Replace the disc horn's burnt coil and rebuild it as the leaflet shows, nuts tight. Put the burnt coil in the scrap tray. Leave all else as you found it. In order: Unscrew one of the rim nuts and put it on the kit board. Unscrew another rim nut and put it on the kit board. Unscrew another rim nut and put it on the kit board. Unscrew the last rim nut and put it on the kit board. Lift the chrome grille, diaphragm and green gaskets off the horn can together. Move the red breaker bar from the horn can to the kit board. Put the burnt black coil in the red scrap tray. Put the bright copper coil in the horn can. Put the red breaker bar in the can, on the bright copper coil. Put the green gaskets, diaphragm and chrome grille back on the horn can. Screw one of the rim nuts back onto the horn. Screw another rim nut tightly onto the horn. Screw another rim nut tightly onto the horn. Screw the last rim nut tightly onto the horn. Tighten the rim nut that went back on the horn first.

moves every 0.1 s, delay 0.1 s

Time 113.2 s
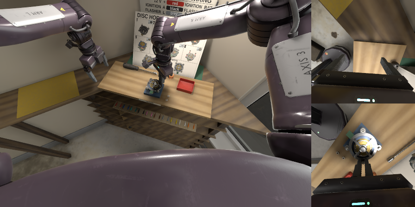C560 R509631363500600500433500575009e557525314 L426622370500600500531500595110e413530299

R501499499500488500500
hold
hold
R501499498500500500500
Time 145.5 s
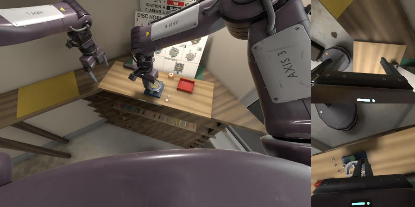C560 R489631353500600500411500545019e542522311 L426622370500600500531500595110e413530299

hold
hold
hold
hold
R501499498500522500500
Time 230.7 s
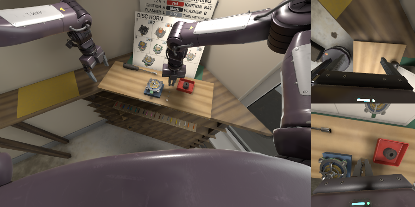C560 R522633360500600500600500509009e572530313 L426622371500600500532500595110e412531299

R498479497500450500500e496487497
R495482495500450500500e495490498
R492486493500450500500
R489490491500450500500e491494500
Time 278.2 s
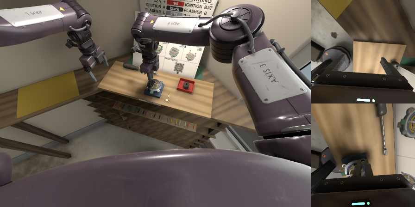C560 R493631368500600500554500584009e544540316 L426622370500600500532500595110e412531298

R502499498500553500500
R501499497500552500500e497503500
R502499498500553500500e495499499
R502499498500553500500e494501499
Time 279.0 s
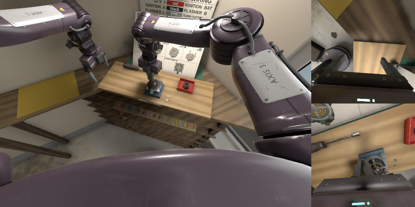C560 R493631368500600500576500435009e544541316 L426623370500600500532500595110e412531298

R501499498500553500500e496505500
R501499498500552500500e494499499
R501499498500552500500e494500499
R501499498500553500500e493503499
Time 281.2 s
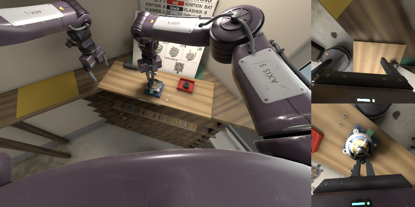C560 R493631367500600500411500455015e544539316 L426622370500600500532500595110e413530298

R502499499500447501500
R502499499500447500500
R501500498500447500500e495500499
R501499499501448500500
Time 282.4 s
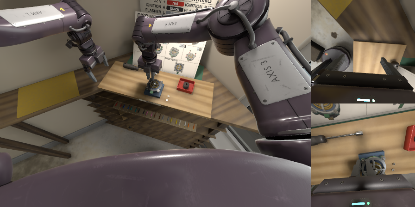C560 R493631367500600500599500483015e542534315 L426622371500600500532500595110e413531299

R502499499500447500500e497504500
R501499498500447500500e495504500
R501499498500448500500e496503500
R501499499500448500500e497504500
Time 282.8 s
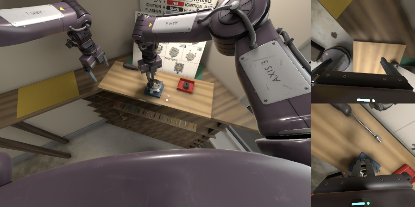C560 R493631367500600500586500551015e542534315 L426622371500600500532500595110e412531299

R502500499500447500500e497504500
R502500499500447500500e496501499
R501499499500447500500e497501499
R501499498500447501500e496503500
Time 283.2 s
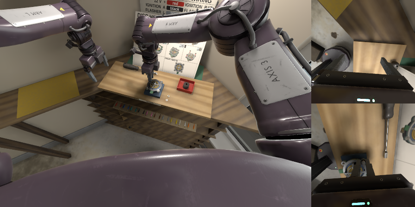C560 R494631368500600500513500599015e542533314 L426622370500600500532500595110e413531298

R501499498500448500500e497503500
R501499498500451500485
R501500498500468500500
R502499498500487500500
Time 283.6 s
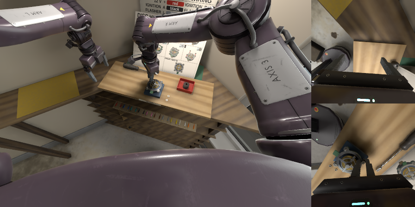C560 R493631367500600500443500582015e541532314 L426622370500600500532500595110e413531299

hold
hold
hold
hold
R501499498500523500500
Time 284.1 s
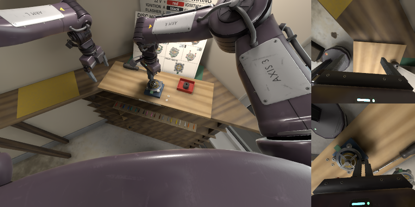C560 R494631367500600500439500579009e541531314 L426623370500600500532500595110e413531298

R501499498500545500500
R502499499500552500500
R502499499500552500500
R502499498500553500500
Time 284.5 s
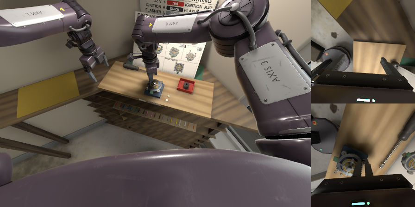C560 R493631367500600500497500600009e543537315 L426622370500600500532500595110e413531298

R501499498500553500500
R501499498500552500500
R502499498500552500500e496507500
R502499498500553500500e497503500
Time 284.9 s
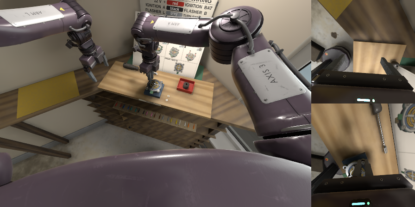C560 R493631367500600500570500571009e544541316 L426622370500600500532500595110e412531298

R502499498500553500500e497503500
R502499498500553500500e494502499
R501499498500552500500e494501499
R501499498500552500500
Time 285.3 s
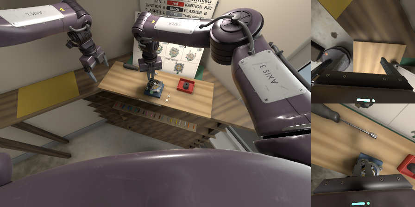C560 R494631368500600500600500499009e544541316 L426622370500600500532500595110e412530298

R501499498500553500500e496505500
R502499498500553500500e495500499
R501499498500552500500e495499499
R501499498500553500500e494501499
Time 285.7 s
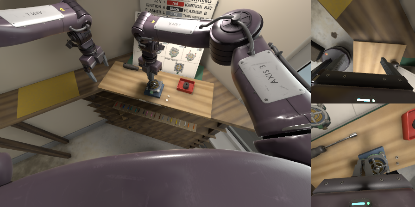C560 R493631368500600500576500435009e545541316 L426623370500600500532500595110e412531298

R501499498500553500500e493502499
R502499498500553500500e496505500
R502499498500553500500e497504500
R502499498500553500500e494502499
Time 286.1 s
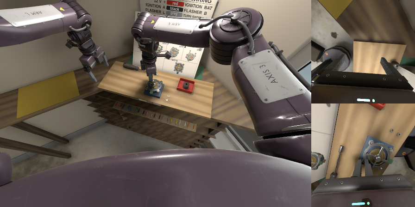C560 R493632367500600500496500400009e545542316 L426623370500600500532500595110e413531299

R501499498500552500500e494502499
R501499498500552500500e494500499
R502499498500553500500e494501499
R502499498500553500500e497504500
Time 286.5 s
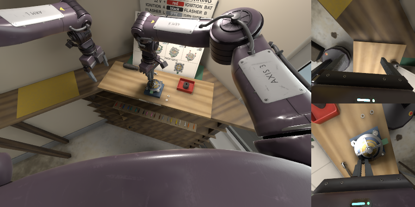C560 R493631367500600500426500433009e544541316 L426622370500600500532500595110e413531298

R502499498500550500510
R502499499500532500506
R501499498500512500500
R501499498
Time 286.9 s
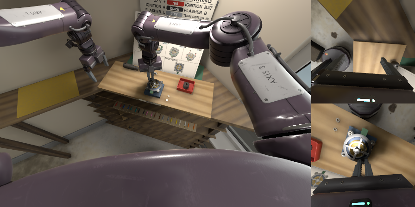C560 R494631368500600500401500486010e544543316 L426622370500600500532500595110e412531298

R501499498500500500500
hold
hold
hold
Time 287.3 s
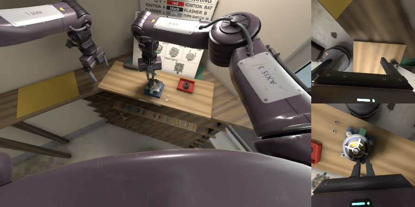C560 R493631368500600500401500487015e544543316 L426622370500600500532500595110e413531298

hold
R502499498500478501500
R502499498500456501500e494490498
R501499498500448500500
R501499498501447500500
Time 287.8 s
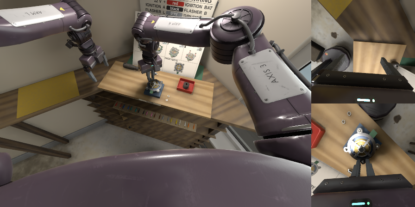C560 R493631367500600500415500447015e544540316 L426622370500600500532500595110e412531298

R502500499501447500500
R502499499500447500500
R501499498500448500500
R501499498500448500500e494497498
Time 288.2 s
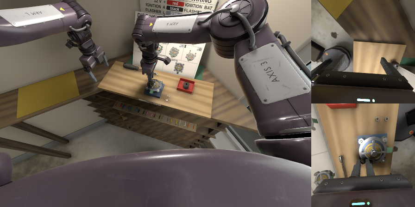C560 R493631367500600500490500401015e542534315 L426622370500600500532500595110e413531298

R502499498500447500500e496504500
R502499499500447500500
R502500499500448500500e497504500
R501499498501448500500
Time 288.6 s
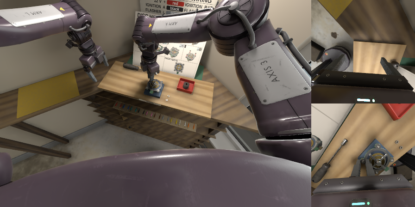C560 R493631368500600500564500423015e542534315 L426622371500600500532500595110e413531299

R502500498500447500500e497503500
R502499499500447500500e498507501
R501500499500448501500
R502499499500448501500e495500499
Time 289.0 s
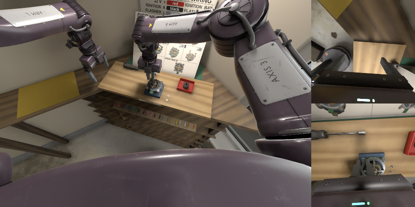C560 R493632368500600500600500493015e542534315 L426623371500600500532500595110e413531299

R501499498500447500500e496505500
R501499498500447500500e497505500
R502499498500447500500e497503500
R502499499501447500500e497503500
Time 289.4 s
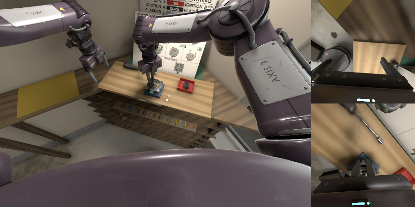C560 R494631368500600500581500559015e542534315 L426622371500600500532500595110e413530299

R501500499500448500500e497504500
R501500498500448500500e496504500
R501499498500447500500e497503500
R502499499500447500500e498504500
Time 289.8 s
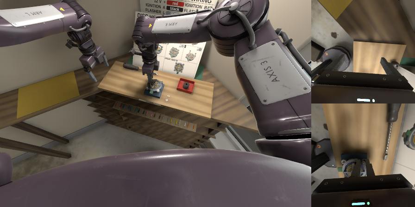C560 R493632367500600500503500600015e542534315 L426623370500600500532500595110e413531299

R503499499500447500500
R502499498500451500485e494497498
R501499498500469500500
R501500498500487500500
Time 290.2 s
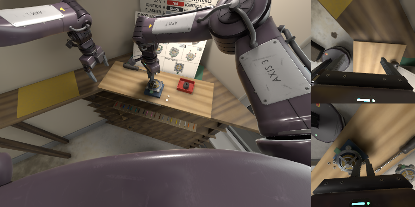C560 R493631367500600500441500581015e541532314 L426622371500600500532500595110e412531299

hold
hold
hold
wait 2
R501499498500523501500
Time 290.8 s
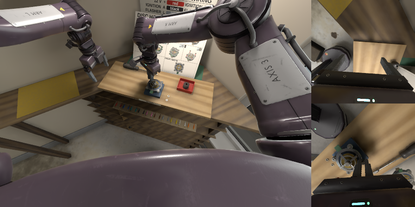C560 R493632367500600500439500579009e541532314 L426623370500600500532500595110e413531298

R501499498500545501500
R502500499500552500500
R502500498499552500500
R502500497499552500500
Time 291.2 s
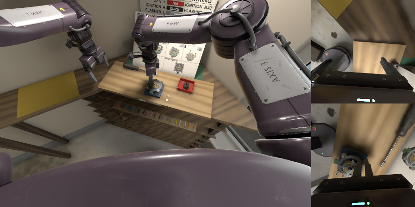C560 R493631368500600500507500600009e543537315 L426622370500600500532500595110e413531298

R502500497500553500500
R503500497500553500500
R503500497499553500500e496506500
R503500497499553500500
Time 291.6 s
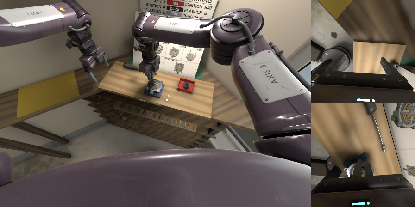C560 R493631368499600500570500571009e545541316 L426622370500600500532500595110e413531298

R502500496500552499500e493502499
R502500496499552500500e494500499
R502500496499552500500e493502499
R501500496499553500500e493502499
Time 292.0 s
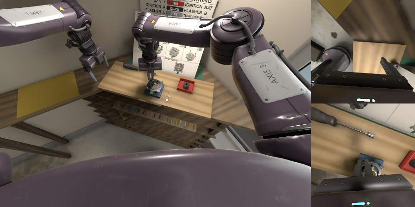C560 R494631368500600500600500499009e545541316 L426622370500600500532500595110e413530298

R501500496500553500500e493504499
R501499496500552500500e496505500
R501499496499552500500e496503500
R501500497499552500500e493502499
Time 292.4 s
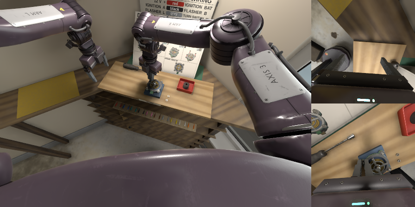C560 R494632368500600500569500428009e545542316 L426623370500600500532500595110e412531298

R500499497500553500500e493504499
R500499498500553500500e496503500
R501500498500553501500e495500499
R501499499500552500500e494500499
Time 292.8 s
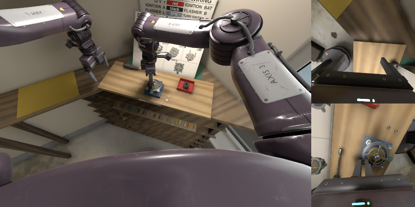C560 R493632367500600500486500401009e544541316 L426622371500600500532500595110e412531299

R501499499500552500500
R501499499500553500500e497503500
R501499500500553500500e497500500
R501499500501553500500e497502500
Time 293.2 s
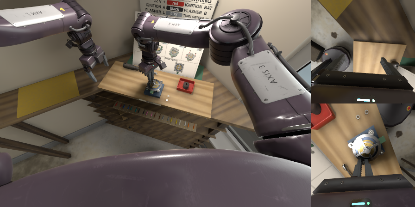C560 R493632367500600500419500441009e544541316 L426623371500600500532500595110e413531299

R501499500500550500510e497502500
R502499500500532500506
R502499500501513500500
hold
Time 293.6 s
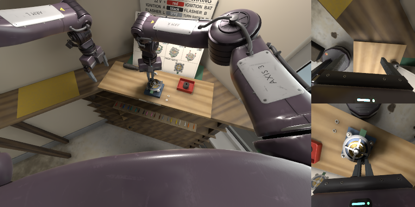C560 R493632368500600500401500487019e544542316 L426622371500600500532500595110e413531299

hold
hold
hold
hold
hold
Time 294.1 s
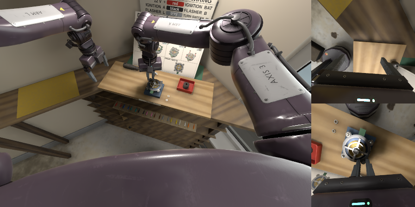C560 R493632368500600500401500487015e545542316 L426622370500600500532500595110e413531299

R502500498500478500500
R501500498500455500500
R501499498500447500500e491489497
R501498498500447500500
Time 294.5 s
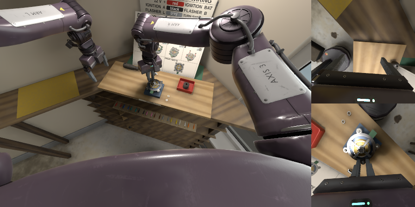C560 R493632367500600500422500438015e543538316 L426622370500600500532500595110e412531298

R502499498500448500500
R502500498500448500500
R502499499500447500500e496500499
R502499499500447500500
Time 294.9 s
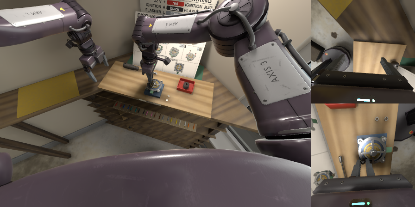C560 R493632367500600500480500402015e542534315 L426622371500600500532500595110e413531299

R503500499500448500500e498503500
R503499498500448500500
R502499498500447500500e498504500
R501499499501447500500e498507501
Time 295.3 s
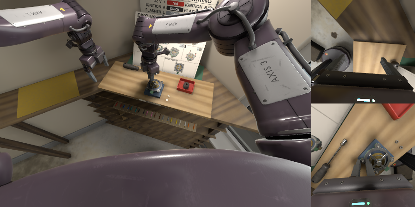C560 R493632367500600500565500424015e542534315 L426622371500600500532500595110e413531299

R502500499500448500500
R503500499500447500500e497504500
R503499498500447500500
R502499498500447500500e495501499
